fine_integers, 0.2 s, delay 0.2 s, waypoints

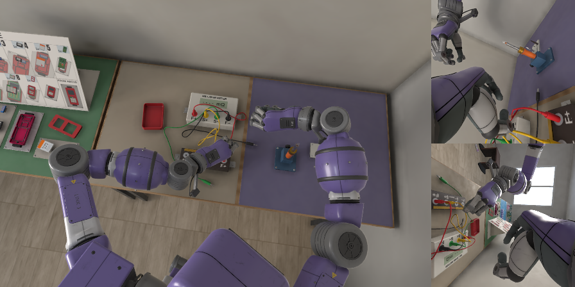R 645 64 286, 46 66 -59, -78 61 8, 10, tips 18 29 106, 17 65 108, 6 43 74, -10 40 66. L 544 131 134, 61 13 -78, -62 69 -38, 10, tips 17 -29 106, 18 -65 108, 6 -43 74, -10 -41 66. Base. Camera 247 15 1068, 29 15 -94, 46 -89 1
64480,6408,28568,-9492,20545,5845,989,1765,2932,10601,1748,6510,10762,633,4331,7407,-1016,4034,6583,54362,13148,13427,-10191,22538,-1902,1049,1746,-2876,10625,1770,-6525,10777,602,-4326,7396,-1029,-4052,6582,0,0,0

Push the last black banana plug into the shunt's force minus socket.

64490,6360,28554,-9493,20545,5849,992,1767,2803,10714,1737,6559,10755,640,4331,7349,-1029,4095,6513,56924,11884,13105,-15516,22574,-2986,1116,1596,-2802,10597,1769,-6500,10767,572,-4358,7367,-1027,-4075,6501,-12,-39,-3
